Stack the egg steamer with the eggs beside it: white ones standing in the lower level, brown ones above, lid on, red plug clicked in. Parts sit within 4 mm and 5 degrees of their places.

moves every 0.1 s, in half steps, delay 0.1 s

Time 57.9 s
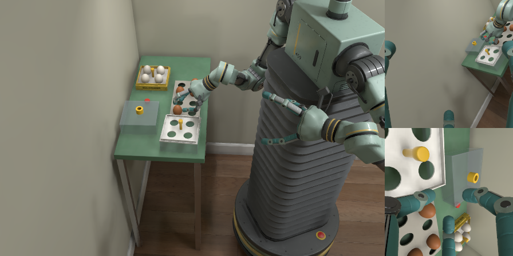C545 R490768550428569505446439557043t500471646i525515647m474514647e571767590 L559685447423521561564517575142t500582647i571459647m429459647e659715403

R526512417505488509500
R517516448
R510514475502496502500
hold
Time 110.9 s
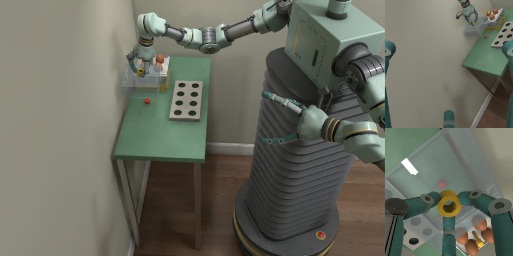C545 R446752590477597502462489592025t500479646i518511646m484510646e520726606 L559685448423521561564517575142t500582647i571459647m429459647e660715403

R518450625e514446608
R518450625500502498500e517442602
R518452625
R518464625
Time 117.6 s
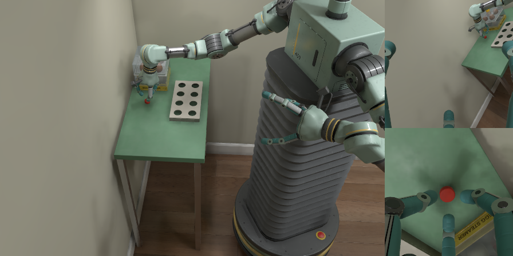C545 R448793595483598504473491596035t500474647i522513647m478512646e527735608 L559685448423521561564517575142t500582647i571459647m429459647e660715403

R502528500
R502542502
R500542502
R500530502
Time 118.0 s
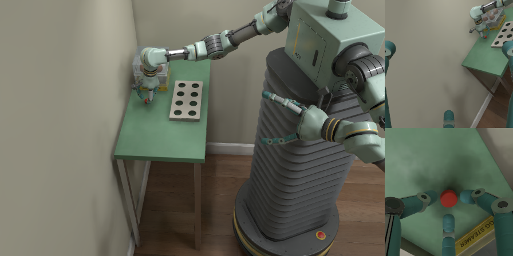C545 R448798595483598504473491596035t500474647i522513647m478512646e527736607 L559685448423521561564517575142t500582647i571459647m429459647e660715403

R502514502500500500500
hold
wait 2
R502498500
Rt500504500i496498500m503499500
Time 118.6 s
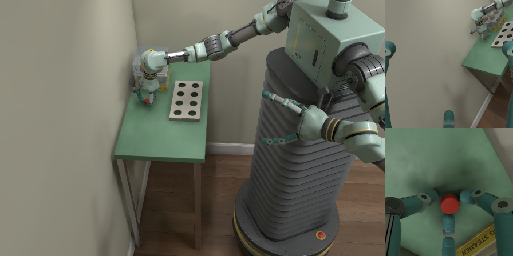C545 R447801595483599504473491596035t500474647i522513647m478512646e527736605 L559685448423521561564517575142t500582647i571459647m429459647e660715403

Rt500505500m504498500
Rt500505500i496498500
Rt500505500i496497500m503498500
Rt500505500i496497500m503498500
Rt500505500i495497500m503498500
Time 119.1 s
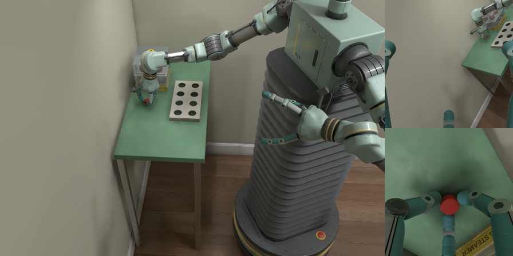C545 R447801595483599504473491596025t500480647i518510647m482511646e526736605 L559685448423521561564517575142t500582647i571459647m429459647e660715403

Rt500501499i499499499m500500501
Rt500505498i494496497m505497498
Rt500509496i489493494m511494495
Rt500512494i486491492m514492492
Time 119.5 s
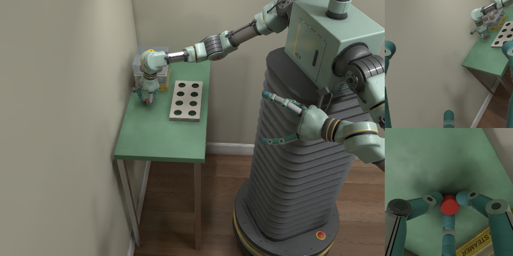C545 R447801595483599504473491596023t500482647i517510647m482510647e526736605 L559685448423521561564517575142t500582647i571459647m429459647e660715403

R502492502t500511495
R502472502t500509496i488493494m511494494
R502444502t500507497i490494496m508495496
R502410500
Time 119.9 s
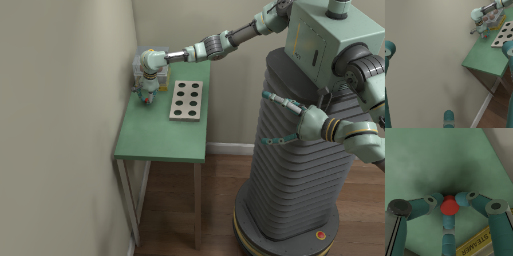C545 R447800595483599504473491596020t500483646i516509646m484509646e526736605 L559685448423521561564517575142t500582647i571459647m429459647e660715403

R502384502
R502368500i490494495
R503364505t500508496i489493494m510494495e478464512
R504370523t500509496i487493493m512494494
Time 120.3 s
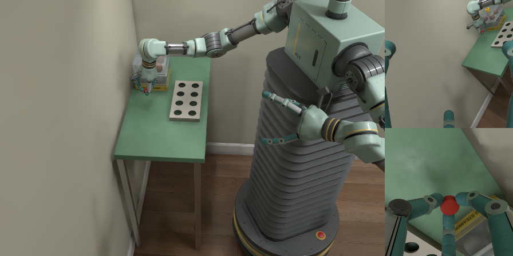C545 R447783595483598504473491596021t500483646i516509647m483509646e526734608 L559685448423521561564517575142t500582647i571459647m429459647e660715403

R508382550t500510495i486492492m513493493
R511408581i487492493
R515430606
R516446622t500507497i491494496m509496496
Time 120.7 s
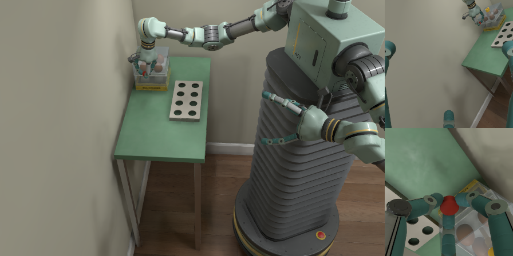C545 R448763601483598504473491596020t500483646i515509646m483509646e523727614 L559685447423521561564517575142t500582647i571459647m429459647e660715403

R515452628
R515458628
R516464622
R514484600
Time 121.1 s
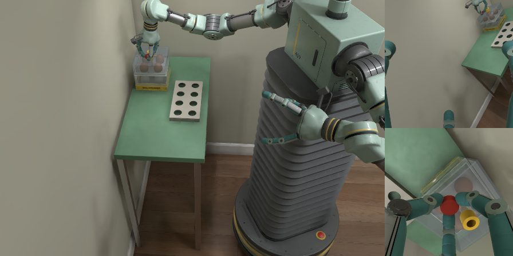C545 R450754622483599504473491596021t500483646i516509647m484510646e526722626 L559685448423521561564517575142t500582647i571459647m429459647e660715403

R512506573
R508514540
hold
hold
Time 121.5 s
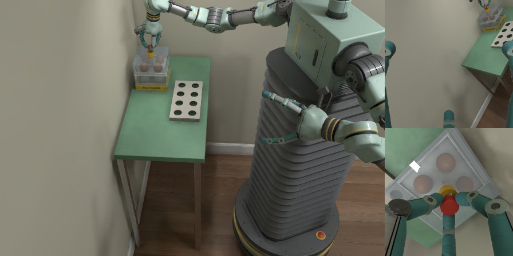C545 R452754637483599504473492596021t500483646i516509647m484510646e528719632 L559685448423521561564517575142t500582647i571459647m429459647e660715403

hold
hold
hold
R500502498498500500500
R498508498
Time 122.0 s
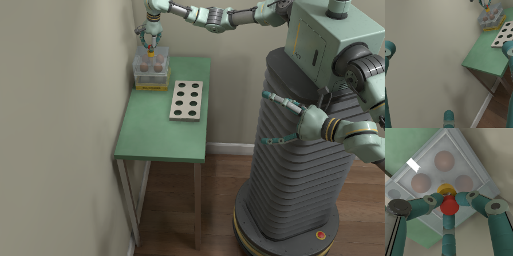C545 R452755637483599504473491596021t500483646i516509647m484510646e528719633 L559685448423521561564517575142t500582647i571459647m429459647e660715403

R498514498
R500514498
hold
hold
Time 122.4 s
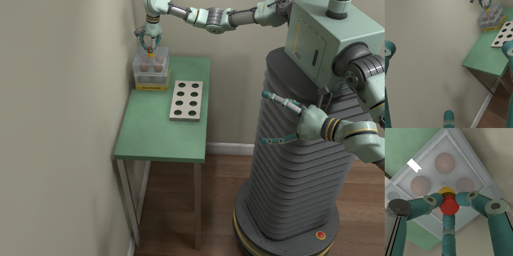C545 R451757637484599503473492596021t500483646i516509647m484510646e528719632 L559685448423521561564517575142t500582647i571459647m429459647e660715403

hold
R504500501
hold
R504498503
R503498505t500508497i488494494m509494496
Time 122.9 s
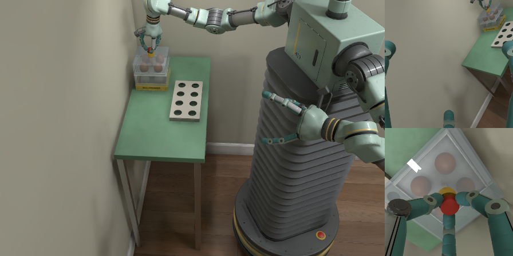C545 R451757637484599503473492596021t500483646i516509647m484510646e528720632 L559685448423521561564517575142t500582647i571459647m429459647e660715403

Rt500507497i489495495m507494496
hold
Ri490495495m508495496
Ri491494495m509496496
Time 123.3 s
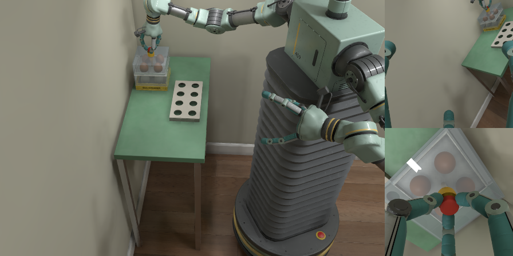C545 R451758637484599503473492596021t500483647i516509647m483509646e528720632 L559685448423521561564517575142t500582647i571459647m429459647e660715403

hold
hold
hold
Rt500505498i493496497m507497497
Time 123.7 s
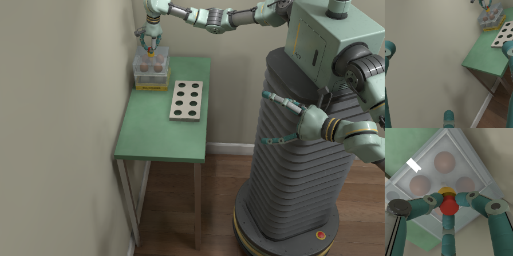C545 R451757637484599503473492596021t500483647i516509646m483509646e528720632 L559685448423521561564517575142t500582647i571459647m429459647e660715403

Rt500502499i498499499m502499499
Rt500499500i501500500m499500500
Rt500498500i502501500m498501500
Rt500497500i502501500m497501500
Rm498501500
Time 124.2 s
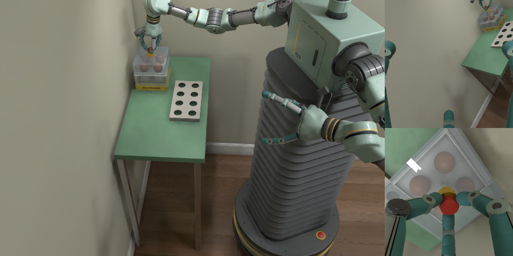C545 R451757637484599503473492596024t500481647i517510647m482510646e528720632 L559685448423521561564517575142t500582647i571459647m429459647e660715403

Rt500498500m499501500
Rt500498500i501501500m501500500
R502494500m501500500
R502482500
R502466500
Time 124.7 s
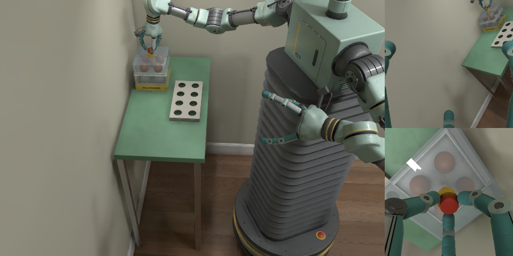C545 R451757637484599503473492596029t500478647i519511647m481511646e528719632 L559685448423521561564517575142t500582647i571459647m429459647e660715403

R504456501
R504454499
R504468499
hold
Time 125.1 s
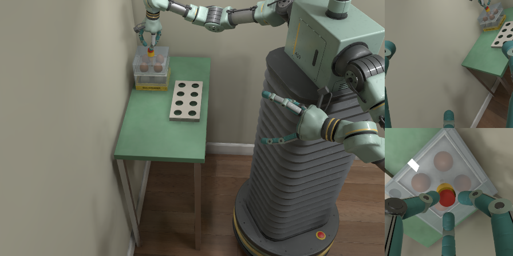C545 R451752637484599503473492596029t500477647i519511647m481511646e527717633 L559685448423521561564517575142t500582647i571459647m429459647e660715403

R504492501
hold
hold
hold
hold
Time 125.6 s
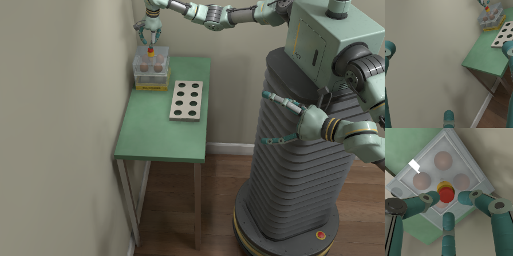C545 R451750637484599503473492596029t500477647i519511647m481511646e527716633 L559685448423521561564517575142t500582647i571459647m429459647e660715403

hold
R504498501
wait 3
R504500501t500505500i495497500m504498501
R504504501
R502510498t500505500i495497500m504498500
R502512498t500505500i495497500m506497500
R502512498t500505500i495497500
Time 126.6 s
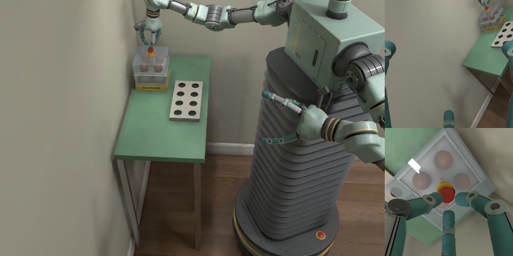C545 R452751638484599503473492596020t500482647i515509647m484509647e527717633 L559685448423521561564517575142t500582647i571459647m429459647e660715403

R504512501t500505500i495497500m505497500
R504510499t500505500i495497500m506497500
R504512499t500505500i495497500m506497500
R504512499t500505499i495497499m506497499
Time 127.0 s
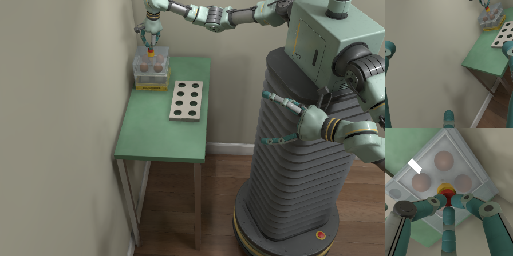C545 R452753637484599503473492596007t500488647i509506647m490506647e528718633 L559685448423521561564517575142t500582647i571459647m429459647e660715403

R504512499t500505499i495497499m504497499
R504516499t500502499i495497497m503498498e498512489
R504520499t500506497i490494494m508494495
R502524498t500510494i485491490m513491491
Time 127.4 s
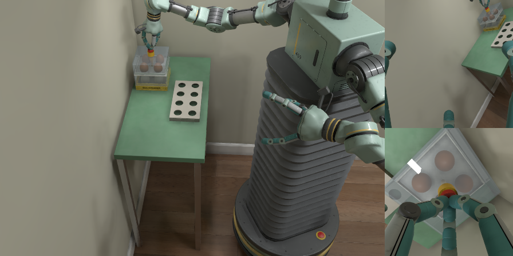C545 R452754637483599503473492596000t500492647i507504648m494504647e528719633 L559685447423521561564517575142t500582647i571459647m429459647e659715403

R502528500t500511494i484491490m514491491
R502532500
R504536503i485492491
R501540504
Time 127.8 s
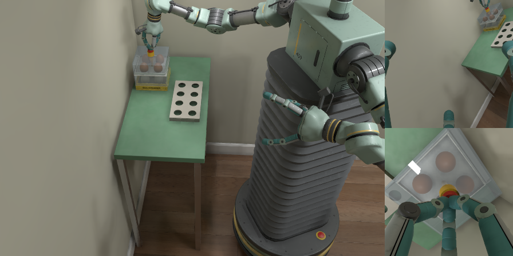C545 R452755637482598503473492596000t500493645i506503646m496503645e528720632 L560685447423521561564517575142t500582647i571459647m429459647e659715403

R501544504
R499502504500500498500
hold
hold
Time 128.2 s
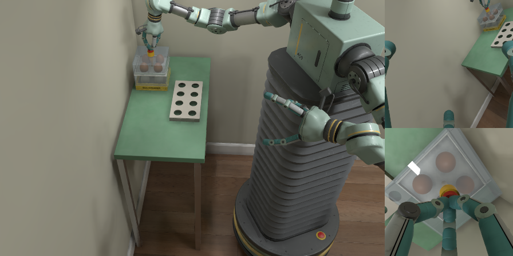C545 R452755637482598503473492596000t500493645i507503647m496504645e528720632 L560685447423521561564517575142t500582647i571459647m429459647e659714403

hold
hold
hold
R506486503500500498500
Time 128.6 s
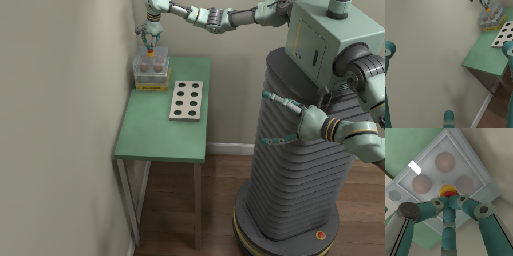C545 R452755637483598503473492596000t500493646i506503647m495503646e528720632 L559685447423521561564517575142t500582647i571459647m429459647e659715403

R506466503
R504446503
R504440501
R504456501
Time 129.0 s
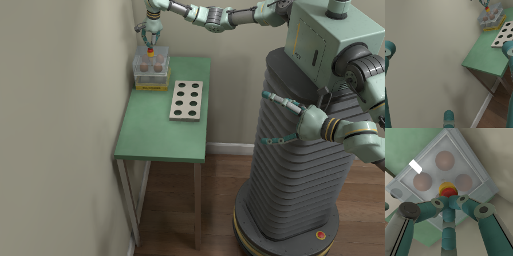C545 R452751637484599503473492596000t500493646i506503647m495503646e528718633 L559685448423521561564517575142t500582647i571459647m429459647e659715403

hold
hold
R502496500
Rt500508496i488494493m511494494
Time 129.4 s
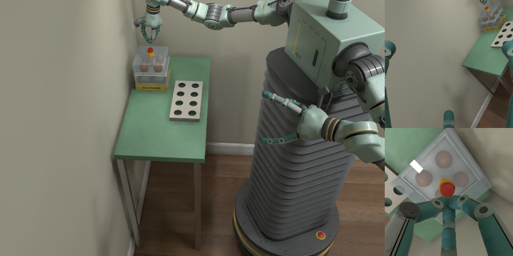C545 R452746637484599503473492596000t500493646i506503647m495503646e527715633 L559685448423521561564517575142t500582647i571459647m429459647e659715403

Rt500502499i495498497m504497498
R506492501498500502500t500499500i498500498m500499499
R508480501495500507500t500487501i510506500m489506501
R513468504491498515500t500477500i522513500m476513500
R517460505486496524500t500474500i526515500m474515500
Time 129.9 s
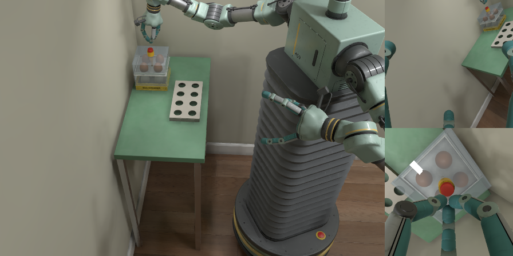C545 R452744637481598502473493596011t500485647i511505646m489506647e527715634 L559685448423521561564517575142t500582647i571459647m429459647e659715403

R523456508483496530500t500482500i519511500e546524538
R527454509480496533500t500491500e551530537
R527454509480496535500i503502500m497502500
R527456511482496535500
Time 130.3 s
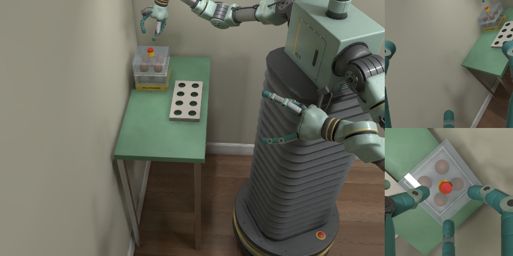C545 R455737638465593491472498596060t500462647i533518647m467518646e535718641 L559685448423521561564517575142t500582647i571459647m429459647e660715403

R525458510483496532500
R521464508485496526500
R515474505489498518500
hold
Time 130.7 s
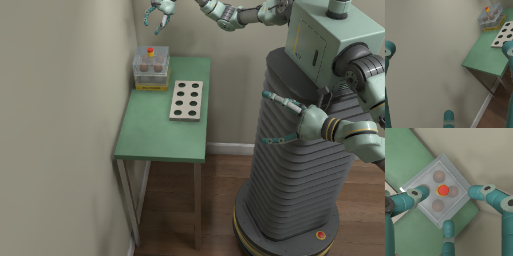C545 R459730640449584482469502595060t500462647i533518647m467519646e543724645 L559685448423521561564517575142t500582647i571459647m429459647e659715403

R506494501
hold
hold
hold
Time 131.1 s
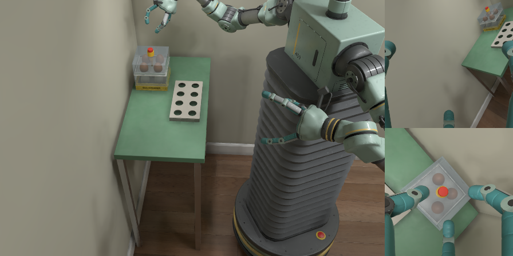C545 R459729640447582480469503595060t500462647i533518647m467519646e544725645 L559685448423521561564517575142t500582647i571459647m429459647e659715403

hold
hold
hold
hold
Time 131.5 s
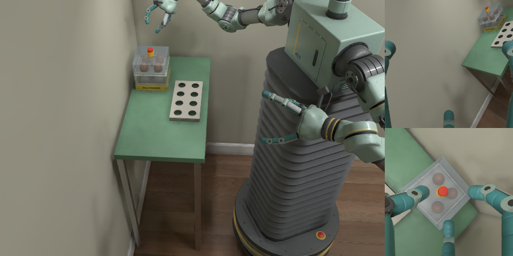C545 R459729640447582480469503595060t500462647i533518647m467519646e544725645 L559685448423521561564517575142t500582647i571459647m429459647e659715403

hold
hold
hold
hold
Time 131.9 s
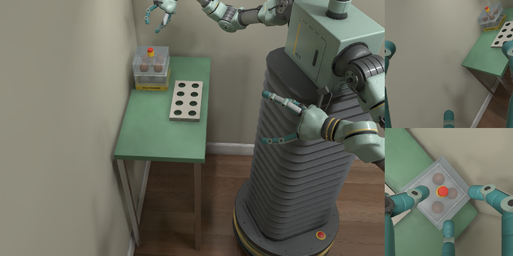C545 R459729640447582480469503595060t500462647i533518647m467519646e544725645 L559685448423521561564517575142t500582647i571459647m429459647e659715403

done
